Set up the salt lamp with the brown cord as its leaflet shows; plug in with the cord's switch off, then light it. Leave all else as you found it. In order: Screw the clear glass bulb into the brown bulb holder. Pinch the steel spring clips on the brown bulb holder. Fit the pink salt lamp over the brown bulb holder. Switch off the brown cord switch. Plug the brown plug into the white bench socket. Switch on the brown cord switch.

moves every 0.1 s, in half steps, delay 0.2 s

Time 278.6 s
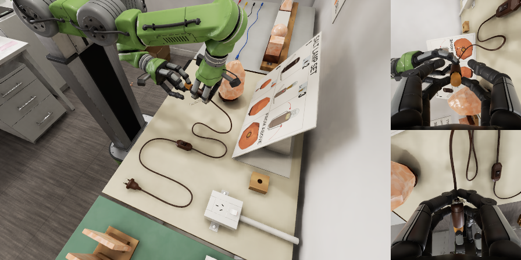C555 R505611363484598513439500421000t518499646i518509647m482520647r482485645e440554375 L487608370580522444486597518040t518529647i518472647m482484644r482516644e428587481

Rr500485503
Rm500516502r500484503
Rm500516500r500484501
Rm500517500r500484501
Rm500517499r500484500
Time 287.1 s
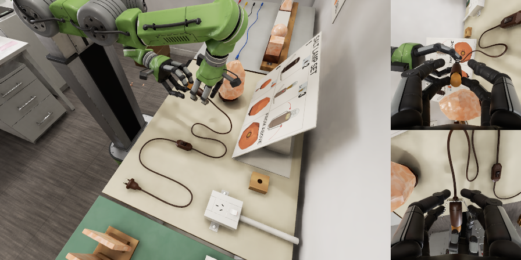C555 R505611363484598513439500421017t518484646i518516647m482529649r482471648e441554375 L489608371576522439474597504040t518529647i518472647m482485643r482516643e427587485

Rm499493499r499508499
hold
Rm499493498
hold
hold
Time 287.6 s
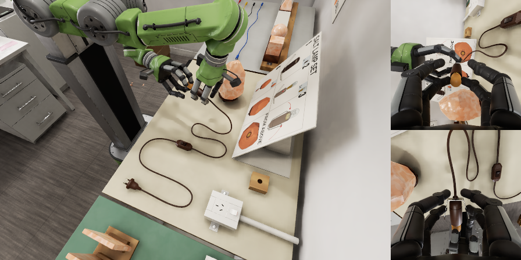C555 R505611363484598513439500421017t518484646i518516647m482527649r482474650e441554375 L489608370576522439474597504040t518529647i518472647m482485643r482516643e427587484

hold
hold
L503500499
L503500497
hold
hold
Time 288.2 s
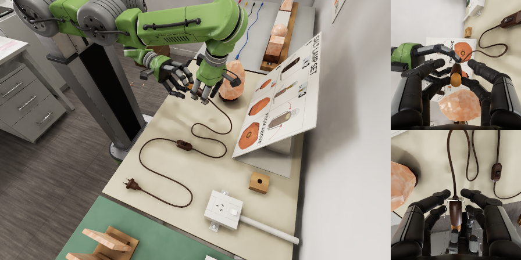C555 R505611363484598513439500421017t518484646i518516647m482526649r482474650e441554375 L489608370576522439474597504040t518529647i518472647m482485643r482516643e427587484

hold
Rm500489499r500513498
Rm500488498r500514497
Rm500488498
Rr500510497
Rr500509498
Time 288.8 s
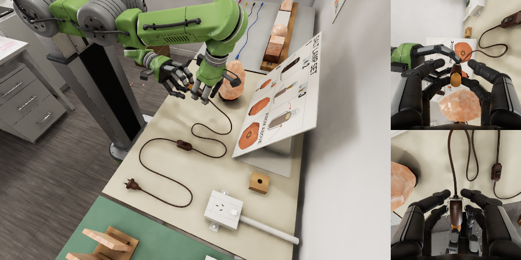C555 R505611363484598513439500421017t518484646i518516647m482524649r482477650e441554375 L489608370576522439474597504040t518529647i518472647m482484643r482516643e427587484

hold
hold
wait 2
Rt500508500i500492499m500485496r500515495
Rm500485495
hold
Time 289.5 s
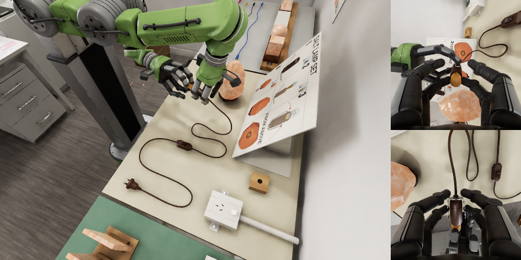C555 R505611363484598513439500421017t518484646i518516647m482523649r482478649e441554375 L489608370576522439474597504040t518529647i518472647m482484643r482516643e427587484

Ri500497500
Rm500488496
hold
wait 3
Lt500521500i500485501m500492500r500508500
Lt500524500i500484501m500486503r500514503
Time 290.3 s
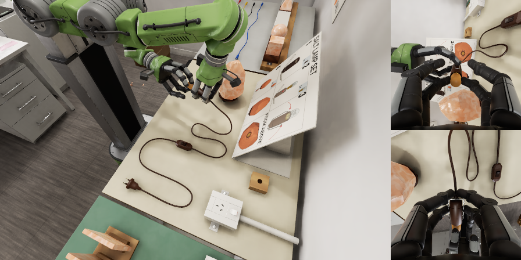C555 R505611363484598513439500421002t518491647i518509647m482520648r482480649e441554375 L489608370576522439474597504040t518529647i518472647m482484643r482516643e427587484

Lt500516501i500484501m500485504r500515504
Lt500507502i500486500m500485503r500515503
Lt500505502i500489500m500484502r500516502
Lt500507501i500491500m500484501r500516501
Lt500508500i500493500m500484500r500516500
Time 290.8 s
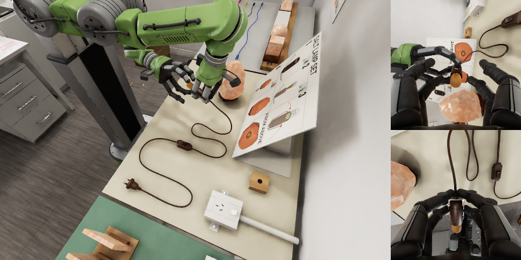C555 R505611363483598513439500421002t518491647i518509647m482520648r482480649e441554375 L490608370576522438475597504084t518551649i518452648m482467647r482533647e427587484

Lt500509499i500494500m500487499r500512500
Lt500508499i500494500m500490500r500509500
Lt500508499i500495500m500493500r500506500
Lt500506499i500495500m500495500r500505500
Lt500506499i500495500m500495501r500505501
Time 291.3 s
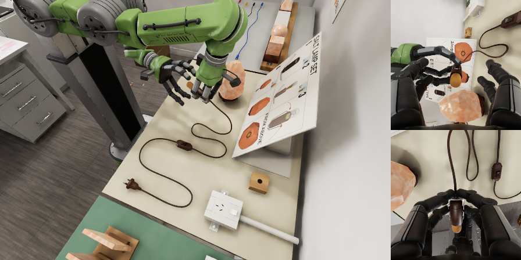C555 R505611363483598513439500421002t518491647i518509647m482520648r482480649e441554375 L490608370576522438475597504108t518564649i518441648m482446648r482554648e427587484

L497498503t500499499i500497499m500492499r500509499
R499496496498506499500 L482494515t500501499i500493499m500488499r500512499
R501496490496514499500 L469490530497498503500t500504499i500490499m500486499r500514499
R502494486495522496500 L477494543483490513500i500491499m500490499
R504492482495530496500 L495500553469482525500
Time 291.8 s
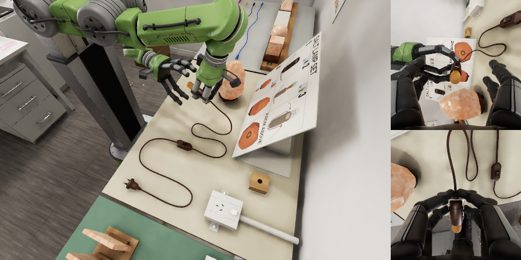C555 R505611363484598512437500423002t518491647i518509647m482520648r482480649e441554375 L487607372576522438474597504121t518569647i518433647m482433647r482567647e427587485

R504490476493536496500 L514506555459478535500
R506490470490538497500 L525512552456474538500
R506492470490540497500 L528512549456472538500
R507490471491540495500 L528512549454472538500
R507490471491540495500 L530512550453470535500
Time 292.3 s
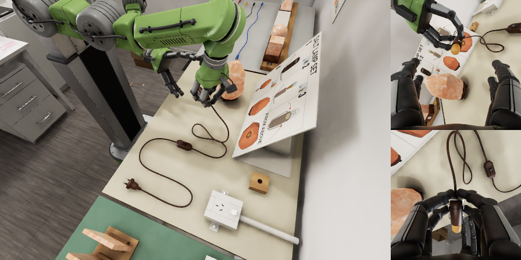C555 R507609356490599510416497445002t518491647i518509647m482520648r482480649e440556373 L489609386580525445452581467126t518574647i518426647m482426647r482574647e425586495

R507490471491542495500 L530512550453470535500
R506490470491540495500 L528512549453470535500
R505490472490538497500 L528512549451470532500
R505492478492532498500 L529510547453470529500
R506494483495526496500 L527510545456470526500
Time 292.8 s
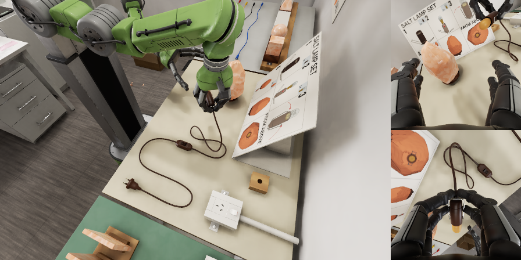C555 R510607348498600504402498481002t518491647i518509647m482520648r482480649e440559371 L498612399584531455445538425126t518574647i518426647m482426647r482574647e421586500

R502494486495520496500 L520508536466476520500
R501496492496514499500 L513506525476482515500
R499498496 L506502515487490508500
hold
hold
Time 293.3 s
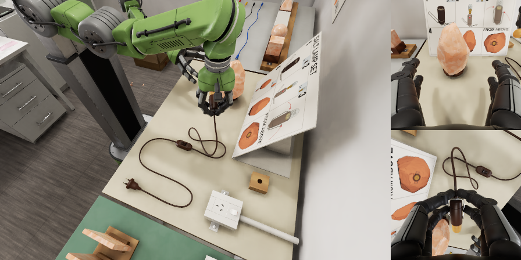C555 R511606344500600500400500501002t518491647i518509647m482520648r482480649e440560370 L504615409586534462460501409126t518574647i518426647m482426647r482574647e418586502

R497498501
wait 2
L519508494
L542516487
L561522480
L568526478
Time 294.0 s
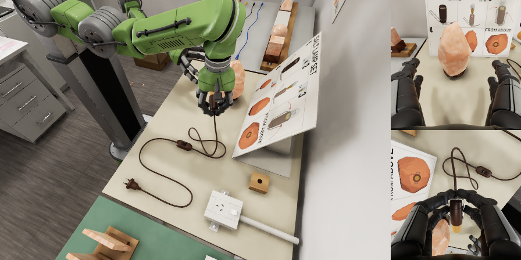C555 R511606344500600500400500500002t518491647i518509647m482520648r482480649e440560370 L507616408586534463460500408126t518574647i518426647m482426647r482574647e417587501

L564526479
L556522478
L549520478
L547518480
L542516482
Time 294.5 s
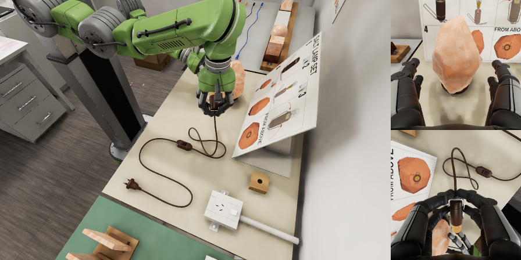C555 R511606343500600500400500500002t518491647i518509647m482520648r482480649e440560370 L524623402586534463460500408126t518574647i518426647m482426647r482574647e422590487

L534514486
L519508494
hold
L497498501
hold
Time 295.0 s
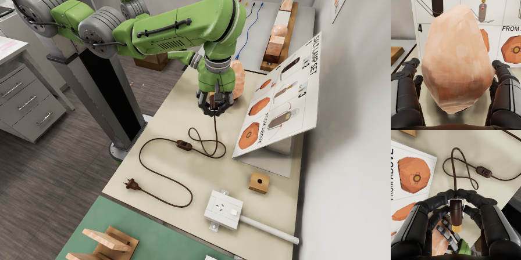C555 R511606343500600500400500500002t518491647i518509647m482520648r482480649e440560370 L533627398586534463460500408126t518574647i518426647m482426647r482574647e428591479

Lt500497500i500503500m500503500r500497500
Lt500495500i500505500m500505500r500495500
Lt500495500i500505500m500505500
Lt500496500i500504500m500504500r500496500
Lt500497500i500504500m500504500r500496500
Lt500497500i500504500m500504500
Li500504500m500504500r500497500
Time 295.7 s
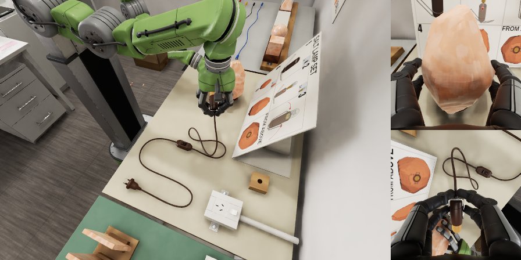C555 R511606344500600500400500500002t518491647i518509647m482520648r482480649e440560370 L533627398586534463460500408119t518567647i518433647m482433647r482568647e428591479

Lt500497500i500504500m500504500r500497500
R497498501 Lt500497500i500504500m500504500r500497500
Lt500497500i500504500m500504500r500497500
Lt500497500i500504500m500504500r500497500
Lt500502500i500504500m500504500
Li500504500m500499500r500502500
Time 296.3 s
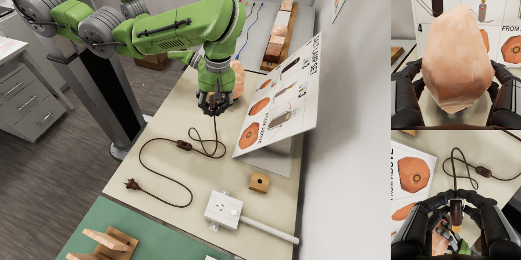C555 R511606344500600500400500500002t518491647i518509647m482520648r482480649e440560370 L533627398586534463460500408107t518562647i518440647m482440647r482562647e428591479

Li500504500
Li500504500
Lt500491501i500508501m500510501r500491501
Lt500478501i500526499m500529500r500471501
Lt500467500i500542495m500544496r500455498
Lt500467499i500546493m500548494r500452496
hold
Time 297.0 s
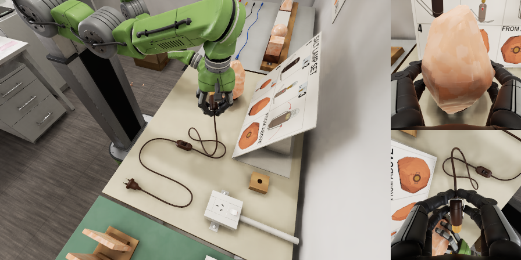C555 R511606344500600500400500500002t518491647i518509647m482520648r482480649e440560370 L533627398586534462460500408096t519559647i518447647m482443647r482560647e428591479

Li500543494
hold
Lt499469499
L497496503
R497498503 L497478503
R498498506 L495458503
R498496508 L494436500490498499500
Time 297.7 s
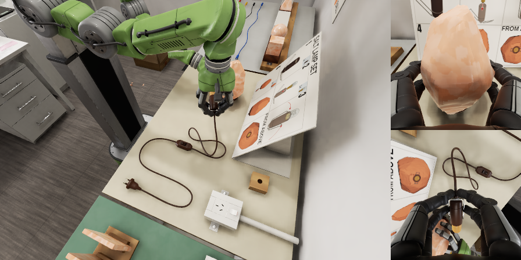C555 R511606344500600500400500500002t518491647i518509647m482520648r482480649e440560370 L533626398586535462460500409094t519558647i518449646m482443647r482559647e429591479

R495494509 L491424495480494502500
R493496508 L482432496468488506500
R493496508 L475456500461484510500
R496498507 L477474501456484511500
R498498508 L477480499456484513500
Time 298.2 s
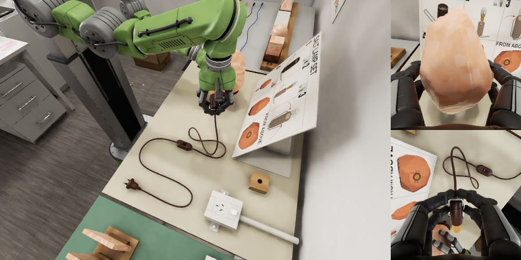C555 R511606345500600500400500500002t518491647i518509647m482520648r482480649e440560370 L531616398586534462465487407090t519556647i518451647m482443647r482558648e427590481

R497498510 L477484499456484513500
R497496510 L477482499456484513500
R495496509 L477482501456486513500
R494498511 L475482500456486513500
R495498509 L474484502455486515500
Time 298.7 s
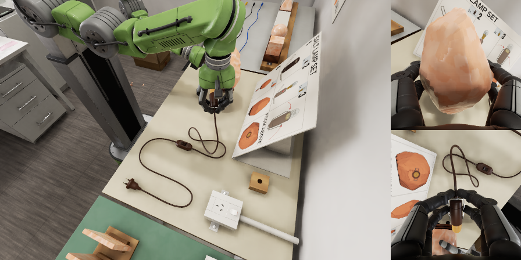C555 R511606347500600500400500500002t518491647i518509647m482520648r482480649e440560371 L526613398588529463483447417090t519556647i518450646m482443647r482558648e425591484

R496498507 L476484503455486515500
L477482501456486513500
R496498505 L477484501456486513500
R496496505 L475484500456488513500
R496496507 L475484500456488513500
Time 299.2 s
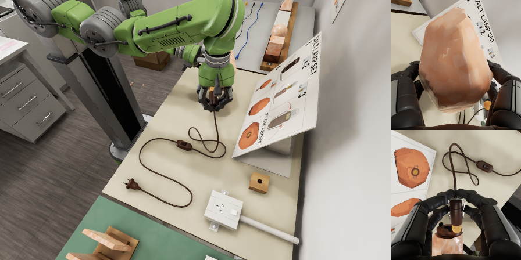C555 R511606348500600500400500500002t518491647i518509647m482520648r482480649e439560372 L520610398590525464501417445090t519555647i518449646m482442647r482557648e423592487

L475484500456488513500
R496498505 L477484501456488513500
R496498505 L480486502460490512500
R496496505 L483486501470492509500
L489490501484496505500
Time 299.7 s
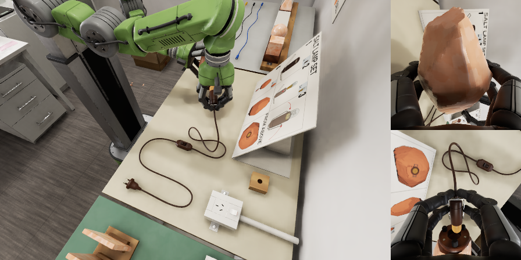C555 R511606349500600500400500500002t518491647i518509647m482520648r482480649e439561372 L515608398591521465516403484090t519554647i518448646m482441647r482556648e423592490

L494490500
R495498503
hold
R496498505
R501498521498498499500
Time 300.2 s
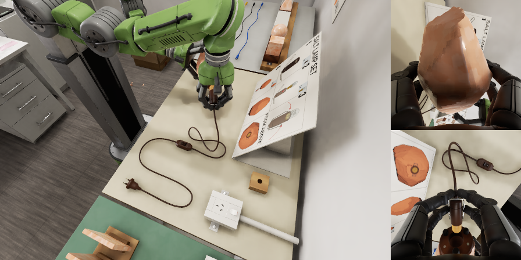C555 R511606350500600500400500500002t518491647i518509647m482520648r482480649e439561373 L513607398591520465521402499090t519554647i518448646m482441647r482556648e423592490

R503500541496494499500
R505500550494494498500
R502498551496496499500
R496498549
R495498547
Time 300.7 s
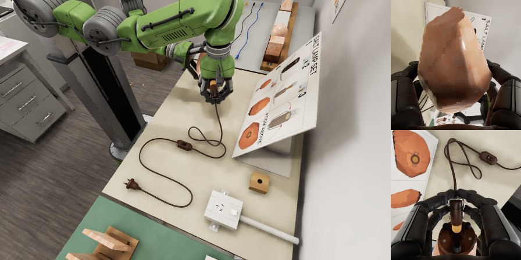C555 R513607358500600497400500497002t518491647i518509647m482520648r482480649e439562376 L513607398591520465521402499090t519554647i518448646m482441647r482556648e423592490

R493498540
R493496534
R495496528
R496498524
R495498515
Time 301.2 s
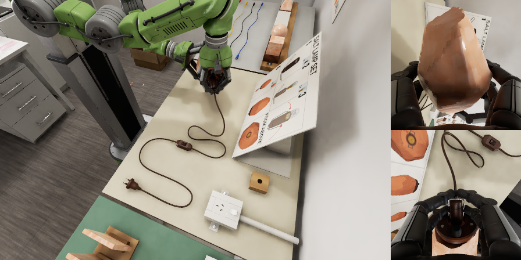C555 R512606369501600497400501497002t518491647i518509647m482520648r482480649e438563381 L513607398591520465521402499090t519554647i518448646m482441647r482556648e423592490

hold
hold
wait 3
R494496500
hold
hold
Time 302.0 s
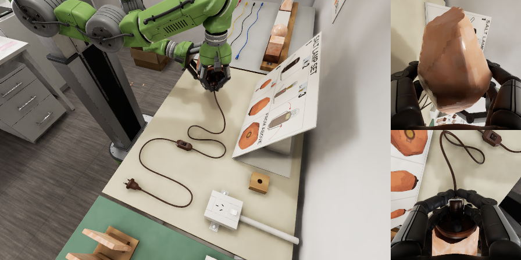C555 R512607371500600497400500496002t518491647i518509647m482520648r482480649e437563382 L513607398591520465521402499090t519554647i518448646m482441647r482556648e423592490

hold
Rm500512501r500488501
Rm500516503r500484503
Rm500516502r500484502
Rm500516501r500484501
Rm500517500r500483500
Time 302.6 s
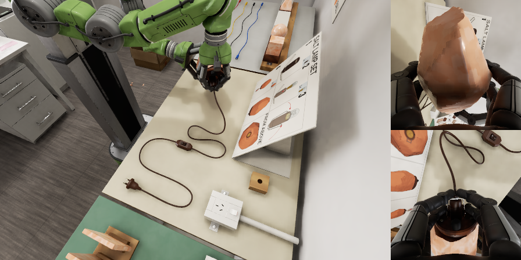C555 R512606371501600497400500497001t518491646i518509647m482530650r482471650e437563382 L513607398591520465521402498090t519553647i518447646m482440646r482555648e423592490

Rm500517499r500483499
Rm500517498r500483498
Rm500517497r500483497
Rm500517496r500483496
Rm500515496r500485496
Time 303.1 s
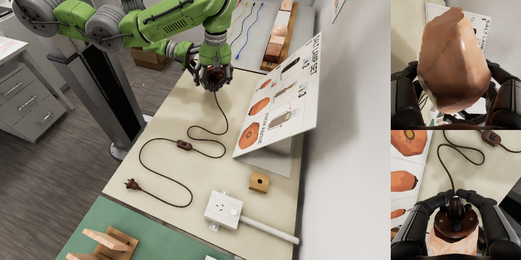C555 R512606371500600497400500497001t518491646i518508647m482555650r482445650e437563382 L513607398591520465521402498090t519553647i518447646m482441646r482555648e423592490

Rm500512497r500488497
Rm500508498r500491498
R497498503m500507498r500493498
R495498515m500507498r500493498
R495496528m500506498r500493498
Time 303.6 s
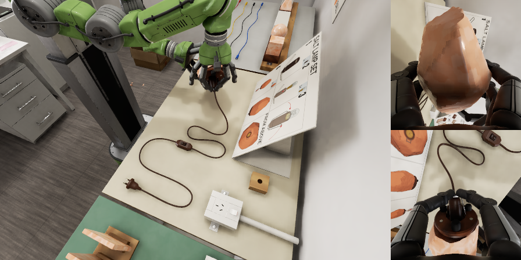C555 R512606371500600497400500497001t518491646i518508647m482575645r482425645e437563382 L513607398591520465521402498090t519553647i518447646m482441646r482555648e423592490

R493496534m500506498r500494498
R495498534m500504498r500496498
R495500534t500501500i500499500
R494500532t501502500
R494500519t501502501i500498500
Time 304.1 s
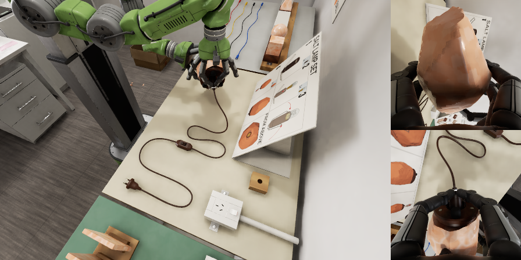C555 R512606378501600497400501496001t518492646i518509647m482584642r482416642e437564385 L513608398591520465521402498090t519553647i518447646m482440646r482555648e423592491

Ri500497499
Rt499501500i500496498
Rt498500499i500495497
R495500503
R495496503
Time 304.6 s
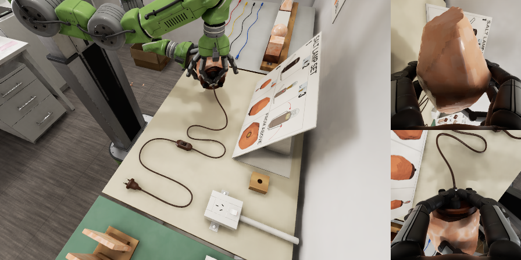C555 R512606381501600497400501497000t519493647i518509647m482584642r482415642e436564386 L513608398591521465521402497090t519552647i518447646m482440646r482555649e423592490

R495490503
R495488503t501499500i500501501
R495488503i500501502
R495490503t502499500i500502502
R496494501501500498500i500501502
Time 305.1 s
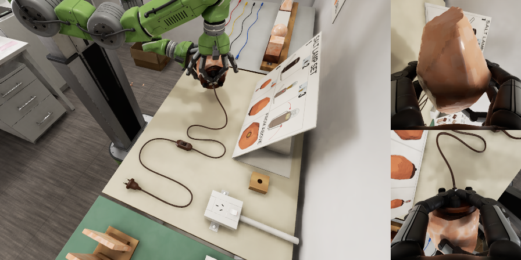C555 R512605381501600497400500497000t518492646i518508646m482584642r482415642e437563386 L513607398591520465521402498090t519552647i518447646m482440646r482555649e423592490

hold
Rt499501500i500499499
Ri500497497
Rt499487500i500508500
Rt499486500i500511501
Rt500484501i500513503
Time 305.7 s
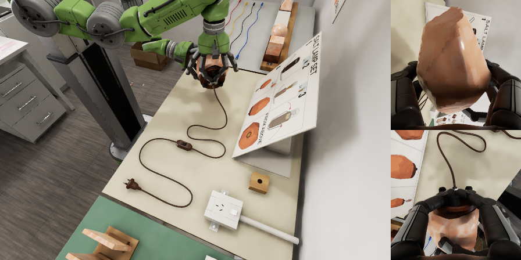C555 R512604381501600497400501496001t519491647i518508647m482584642r482415642e436563386 L513607398591520465521402499090t519552647i518447646m482440646r482555649e423592490

Rt500482500i500514503
Rt500482500i500516503
Rt500487499i500514501
Ri500511499
Ri500507498
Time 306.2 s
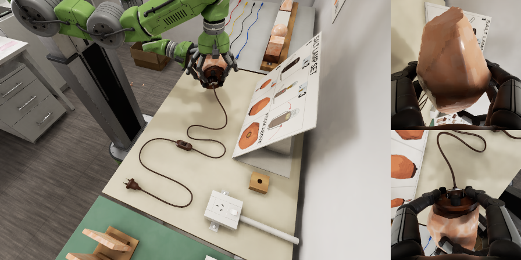C555 R512604381501600498400501496050t518463647i518529651m482584642r482415642e436563386 L513607398591520465521402498090t519552647i518447646m482440646r482555649e423592490

Rt500499500i500506497
Rt500501500i500505497
hold
Rt500502500
hold
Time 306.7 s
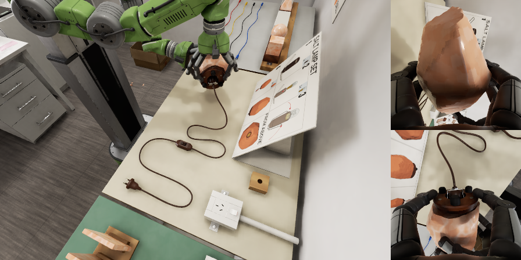C555 R512604381501600497400501496064t518460646i518539647m482584642r482415642e436563386 L513607398591520465521402498090t519552647i518447646m482440646r482555649e423592490

Rt500506499i500488500
Rt500519499i500490501
Rt500518500i500491501
Rt500516500i500491501
Rt500513499i500490500
Rt500508499i500489499
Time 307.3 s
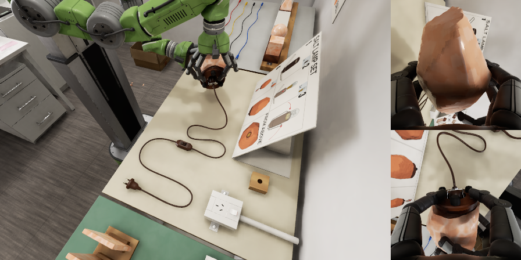C555 R512604381501600497400501496036t518479646i518530648m482584642r482415642e436563386 L513607398591520465521402498090t519552647i518447646m482440646r482555649e423592490

Rt500504500i500489499
Rt500500501i500489499
Rt500499501i500490499
Ri500489498
Ri500490497
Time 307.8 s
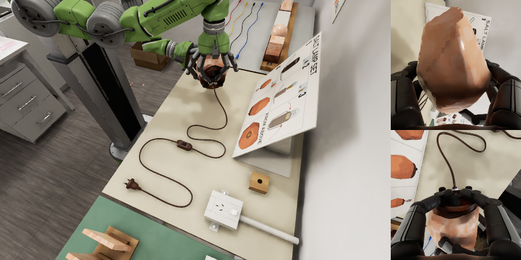C555 R512604381501600497400501496011t518488646i518515647m482584642r482415642e436563386 L513607398591520465521402499090t519552647i518447646m482440646r482555649e423592490

Ri500494498
Ri500500499
R496496499504500499500i500508501
R497496491515498501500i500511502
R497496482523498501500i500512502
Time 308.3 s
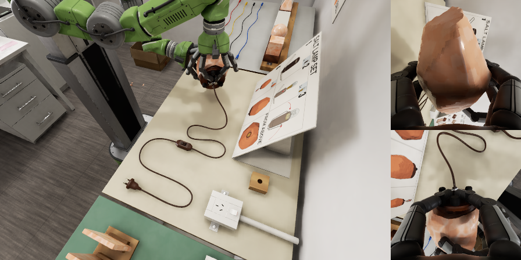C555 R512604381501600498400501496003t518487646i518506645m482584642r482415642e436563386 L513607398591520465521402499090t519552647i518447646m482440646r482555649e423592490

R497496478525500502500i500504501
R498496480525500502500i500499500
R497498484525500502500i500496500
R497502489525500502500
R496508492525500502500
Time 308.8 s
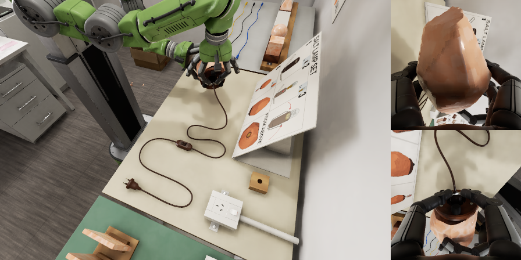C555 R512604377499598518400500496012t518487646i518515647m482584642r482415642e438562380 L513607398591520465521402498090t519552647i518447646m482440646r482555649e423592490

R497510497523500499500
R496512499523500499500
R496512499521500501500
R496510499521500501500
R495506503517500499500
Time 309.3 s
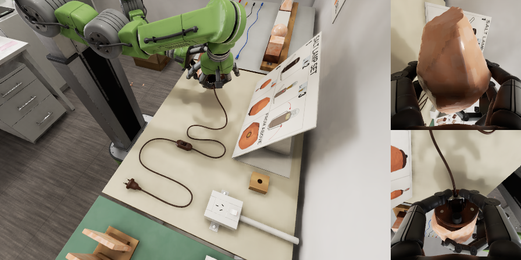C555 R512607376498592540400499495010t518487646i518513647m482584642r482415642e440562374 L513607398591520465521402498090t519552647i518447646m482440646r482555649e423592490

R494500511
R494498513
hold
hold
R496496501
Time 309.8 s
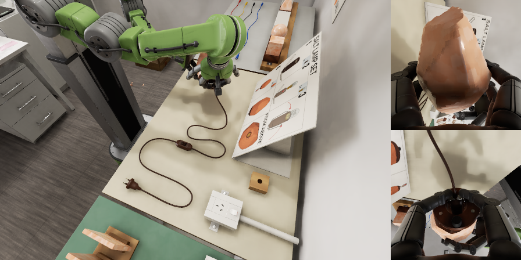C555 R512608377497588548400500495010t518487646i518513647m482584642r482415642e441564372 L513607398591520465521402498090t519552647i518447646m482440646r482555649e423592490

hold
Rt500505500i500495500
hold
Rt500505500
Rt500506499i500496499
Rt500508498i500494498
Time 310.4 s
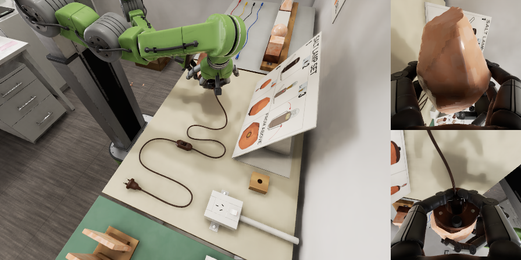C555 R512608377498588548400500495005t518489647i518511647m482584642r482415642e440564372 L513607398591520465521402498090t519552647i518447646m482440646r482555649e423592490

Rt500509498i500491498
Rt500509497i500489497
Ri500487496
Rt499508495i500486494
hold
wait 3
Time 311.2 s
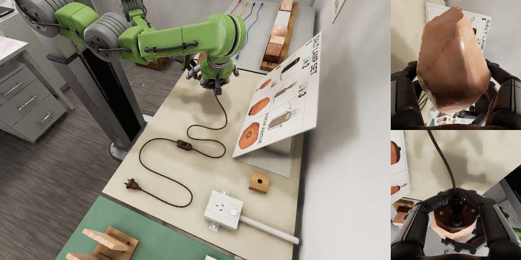C555 R512608377498588548400500495002t518491647i518509647m482584642r482415642e440564372 L513607398591520464521402498090t519552647i518447646m482440646r482555649e423592491

R496494505
R496490507
R495488509
R495488509
R494490511
R494492511
R494494511
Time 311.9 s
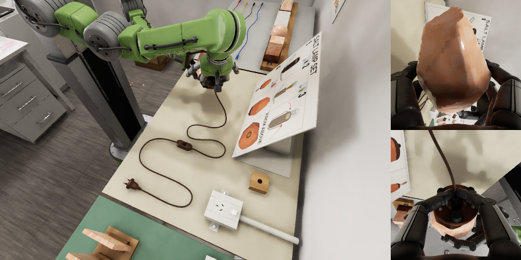C555 R512606379498588548400500495002t518491647i518509647m482584642r482415642e440563372 L513607398591520465521402499090t519552647i518447646m482440646r482555649e423592490

R494494511
R495494509
hold
hold
hold
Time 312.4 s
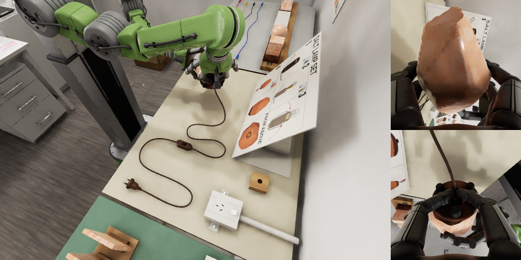C555 R512605381498588548400500495002t518491647i518509647m482584642r482415642e440563373 L513607398591520465521402499090t519552647i518447646m482440646r482555649e423592490

Rt500489499i500508500
Rt500489498i500507499
Rt500489498
Rt500491500i500508500
Rt500493503i500511503
Rt501495506
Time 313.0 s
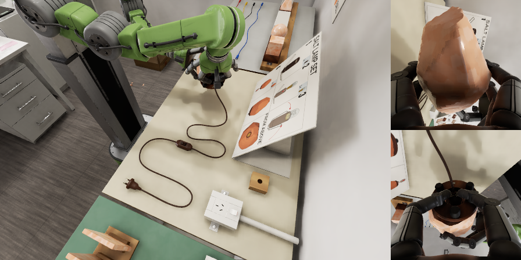C555 R512605381497588548400500495011t518484644i518511645m482584642r482415642e440563373 L513607398591520465521402499090t519552647i518447646m482440646r482555649e423592490

Ri500508503
Ri500506503
Rt500494502i500504503
hold
L496490501498500499500
hold
